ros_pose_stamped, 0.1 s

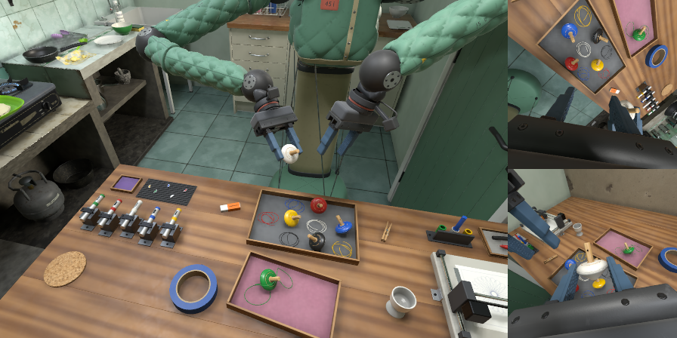R 800 -140 231, 70 50 -51, 62 -78 8, 48. L 787 -32 243, 14 -33 -93, 51 -79 35, 60. Camera 1385 -135 692, -74 -12 -67, -16 99 -1
right_pose: {position: {x: 0.8003, y: -0.1402, z: 0.2310}, orientation: {x: -0.813, y: -0.305, z: -0.479, w: 0.128}}
right_gripper: {position: 0.0484}
left_pose: {position: {x: 0.7869, y: -0.0322, z: 0.2432}, orientation: {x: 0.945, y: 0.272, z: 0.021, w: 0.181}}
left_gripper: {position: 0.0602}

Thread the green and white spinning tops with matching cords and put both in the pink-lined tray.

right_pose: {position: {x: 0.8528, y: -0.1451, z: 0.2452}, orientation: {x: -0.822, y: -0.282, z: -0.476, w: 0.135}}
right_gripper: {position: 0.0385}
left_pose: {position: {x: 0.8071, y: -0.0057, z: 0.1993}, orientation: {x: 0.926, y: 0.342, z: -0.021, w: 0.157}}
